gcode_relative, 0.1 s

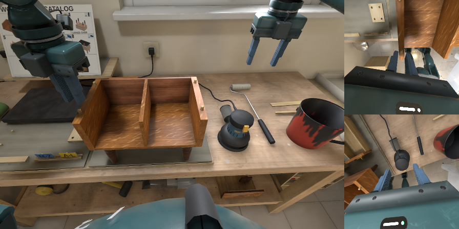R 599 -194 313, 0 0 -100, 1 -100 0, 60. L 364 274 309, -2 1 -100, -8 -100 -1, 20. Base. Head 8 45. Camera 110 11 540, 70 10 -71, 14 -99 0

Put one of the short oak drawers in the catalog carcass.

M100 (base) 6.0 4.4 0.6
